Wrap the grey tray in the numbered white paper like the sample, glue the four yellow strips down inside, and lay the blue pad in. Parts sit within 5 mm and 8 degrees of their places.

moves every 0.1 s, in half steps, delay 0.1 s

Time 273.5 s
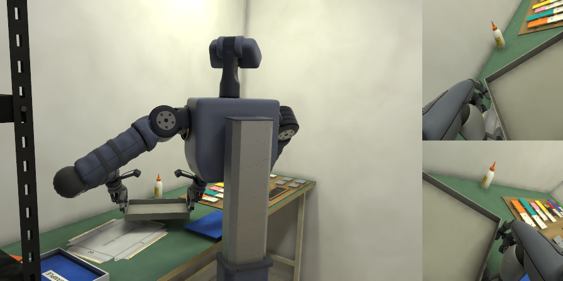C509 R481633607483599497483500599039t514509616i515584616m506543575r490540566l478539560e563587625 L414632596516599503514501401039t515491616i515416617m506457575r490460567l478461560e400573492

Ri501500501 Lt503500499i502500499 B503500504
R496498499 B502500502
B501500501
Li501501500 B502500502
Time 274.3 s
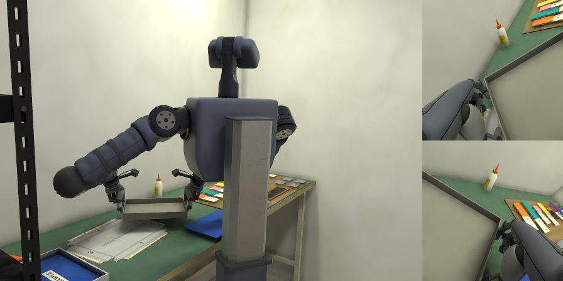C509 R478632609484599497480500598039t514510616i515585617m506543575r490540566l478539560e558587629 L411632596516599504518501402039t515490615i515415616m506457575r490460567l478461560e400573492

Lt502500501 B501500513
Rt502499500 L509496495 B499500525
B499500541
R494496496 L503500497 B500500554
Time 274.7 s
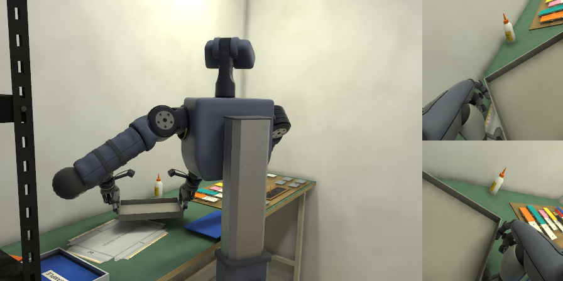C509 R472633608484599496473500596039t514509616i515584616m506543575r490540566l478539560e549587634 L406632590516599504525500403039t514491616i515416616m506457575r490460567l478461560e404573483

Li500501501 B500500562
R491498499 L501500502t502500500 B500500566
B500500563
Ri501500501 B500500556
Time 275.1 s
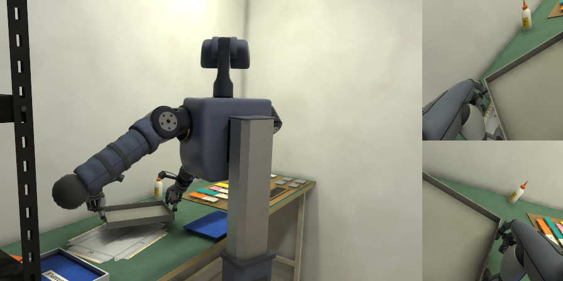C509 R457633597485599492455500589039t514509616i515584616m506543575r490540566l478539560e528587638 L396632567515599507543500410039t514491616i514416617m506457575r490460567l478461560e416573460

B500500544
R498498501t503500499 B500500529
L504500507i502500500 B500500513
Ri501500500 L505500509t503500500
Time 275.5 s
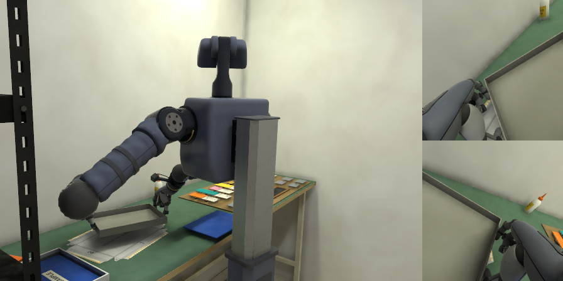C509 R450633589486599491445500584040t514509615i515584617m506543575r490540566l478539560e518587638 L393632551514599509553500415039t514491616i514416617m506457575r490460567l478461560e423573451

R500498500t503500500 Li502500499
Ri501500500
Lt503500499
hold
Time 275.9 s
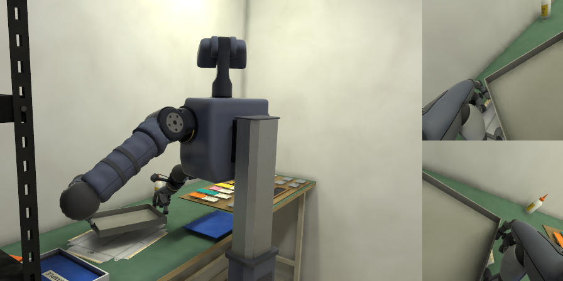C509 R451633589486599491445500584040t514509615i515584617m506543575r490540566l478539560e518587638 L394632552514599509553500415039t514491616i515416616m506457575r490460567l478461560e423574451

Rt503500501
Lt503500500
hold
hold
R489496499501492502500i501500499 L508500491500492500500i501500501
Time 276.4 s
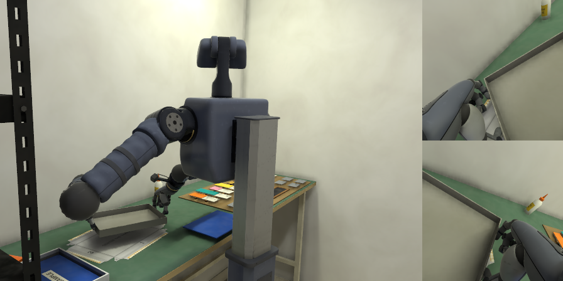C509 R451633589486599491445500584039t514509616i515584617m506543575r490540566l478539560e518587638 L393632552514599509553500415040t514491615i515416616m506457575r490460567l478461560e423574451

R480496503501482502500 L511500477500484500500
R473496507498474501500 L516500467501476497500
R465498510498470501500t504500500 L520500459501470497500i501501500
R459496510501466502500 L522500459500468500500t503501501
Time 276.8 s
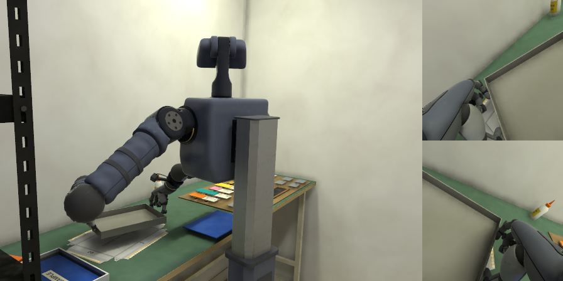C509 R447633591488599489434500575039t514510616i515584616m506543575r490540566l478539560e519583642 L395632546513599511565500424039t514490615i515415617m506457575r490460567l478461560e432575446

R458496506501466502500i501500501e489466523 L522500459500466500500
R454500503498466501500t504499500e485466518 L525502460500466500500
R456508500498466501500e487474513 L526508464500468500500
R461522498499470503500 L522524471500472500500
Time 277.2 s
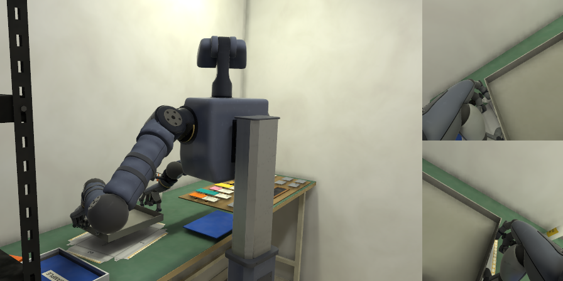C509 R438633593491599486417500556039t514509616i515584616m506543575r490540566l478539560e516576646 L399633537509599514582500442040t514491616i515416616m506457575r490460567l478461560e450580442

R470538498499476503500 L518540479500478500500t503500500
R482542496500486500500t504500500 L511544490500488500500
R492536494 L506538498500496500500
R496518493 L503522501
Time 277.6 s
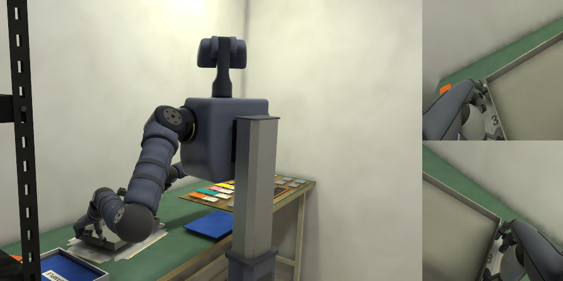C509 R433641593493599486410500545039t514509616i515584617m506543575r490540566l478539560e516578645 L402641532507599515589500454040t514491616i515416616m506457575r490460567l478461560e460585444

R500506494t503500500 Li501500500
hold
hold
Lt503500499
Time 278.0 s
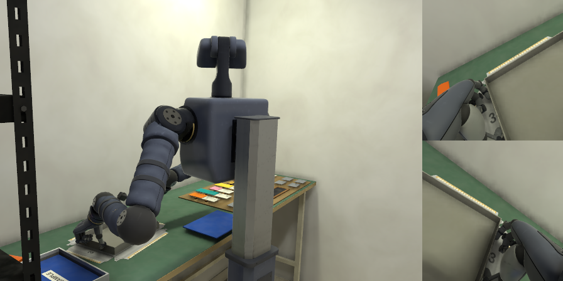C509 R432643593493599486410500544039t514509616i515584617m506543575r490540566l478539560e516578644 L402643532507599515589500454040t515491616i515416616m506457575r490460567l478461560e460585444

L501500504
R498500494 L501502504
R498502494 L501504502
R499506492 L501506502
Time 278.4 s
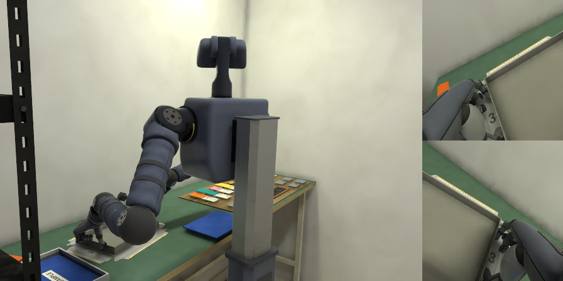C509 R432643593493599486410500544039t514509616i515584617m506543575r490540566l478539560e516578644 L402643532507599515589500454040t515491615i515416616m506457575r490460567l478461560e460585444

R500506494 L501508504
hold
R498500494 Lt502499501
Ri500500499
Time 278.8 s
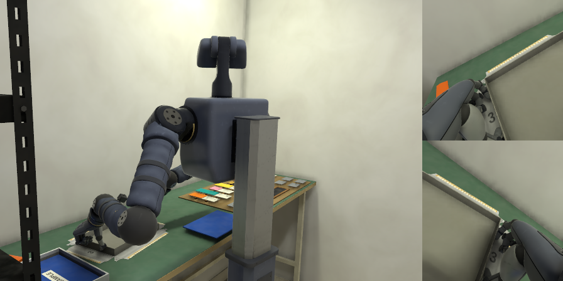C509 R432645593493599486410500545039t514509616i515584617m506543575r490540566l478539560e516579644 L402644532507599515589501454040t515491615i515416616m506457575r490460567l478461560e460586444

hold
R501498496 L501500502t502500500
R502498499t503500499 L500500500
R502496506 L497498497
R503496509i501500501 L496498493
R505492509t501499500i500500501e504488511 L495494491
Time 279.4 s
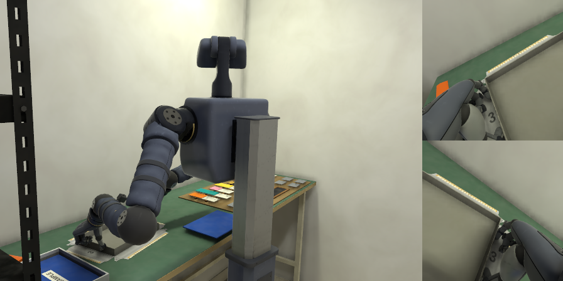C509 R433644594493599485410500544039t516510615i515584616m506543575r490540566l478539560e517579645 L401644532508599515589500454039t516491616i516416616m506457575r490460567l478461560e460585444

R504476507t499500501 L497476492t499500500i499500500
R504460505t498500501 L498460494
R503452503 L499452496
R500452500500496500500t499498504i500504507 L499452503500502500500e475478487
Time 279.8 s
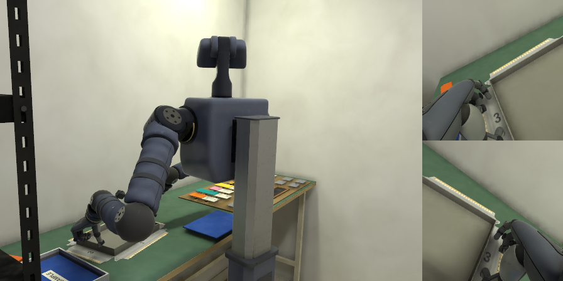C509 R433639595493599485410500544040t516509615i515584617m506543575r490540566l478539560e517576647 L401639530507599515589501454039t515491616i515416616m506457575r490460567l478461560e459582442

R497462484501484502500t500493508i500508509 L492460522498514501500e445478493
R492472471504472501500t496493507 L486472539494528502500e419480504
R490478463504468501500t498495504i500503502 L482480546494534502500
R492482463504466501500t502498501e475470502 L482482548494534502500
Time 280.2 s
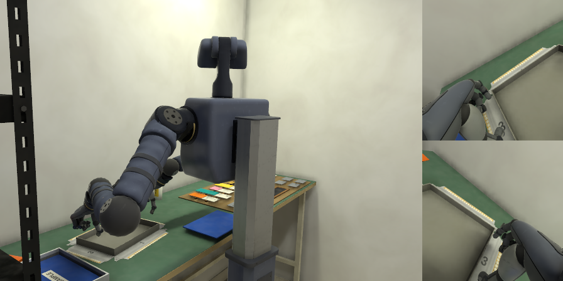C509 R433631592493599486406499534050t514503623i515592625m506543575r490540566l478539560e515571649 L399630534508599512583500444039t515490616i515416616m506457575r490460567l478461560e448578441

R494488464504466501500t503499501 L484486547494532502500
R494492464504466501500 L486492547495532504500
R494496464504468501500 L486496547497532503500
R492498465504468501500 L484498546496532501500
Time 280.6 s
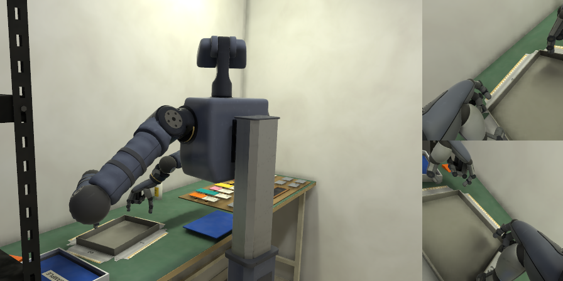C509 R431628583497599489400497505053t515500625i515593625m506543575r490540566l478539560e508565648 L396628546508600505564499423039t515490616i515416616m506457575r490460567l478461560e426572448

R492500465504466501500 L484500546496532501500
R492500465504466501500e470474491 L484500546495532504500
R494500464504468501500e470472491 L486500545495532504500
R494498464503468501500e468474487 L486498547496532501500
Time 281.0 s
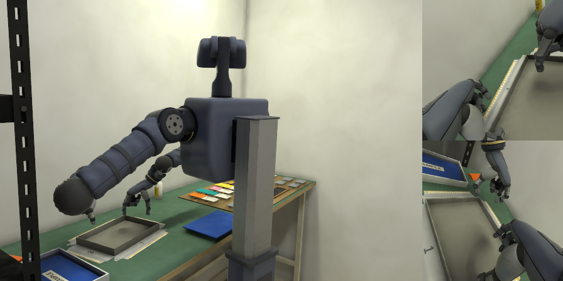C509 R429628575499600492402497480053t515501625i515593625m506543575r490540566l478539560e501560646 L392628556507600499543496410039t515490616i515416616m506457575r490460567l478461560e415573458

R492500465504468501500 L486498547496532501500
R492502465504466501500 L486500547495532504500
R492502465504466501500 L486506547495532504500
R494508464504468501500 L486512545496532501500
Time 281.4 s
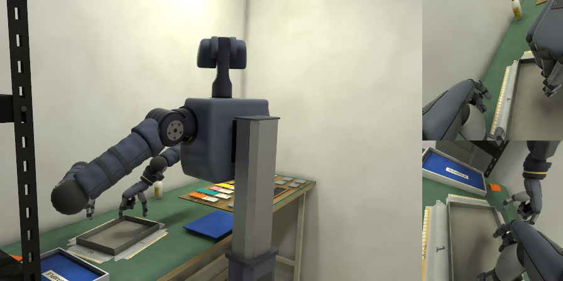C509 R428628568500600495409498458053t515501625i515593625m506543575r490540566l478539560e496555643 L389628565504600494523493403039t515490616i515416616m506457575r490460567l478461560e411576467

R494514464504468501500 L486518545496532501500
R495524466504468501500e473496469 L488528544495532504500
R495550472503474501500e492544471 L490548539497528503500
R497568480501482502500e508576474 L491562530499520503500
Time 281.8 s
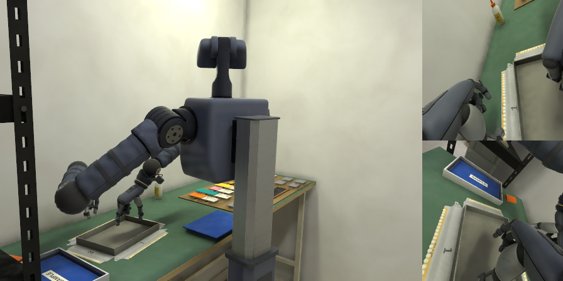C509 R426631561500600499422499437053t515501625i515593625m506543575r490540566l478539560e488552637 L386632575501599490498490401039t515490616i515416616m506457575r490460567l478461560e407581481

R501558491501490502500e516564484 L497548516499510503500
R501536497e513542489 L501524504
R502522499e513530494 L503512497
R502516499e509524495 L503510497
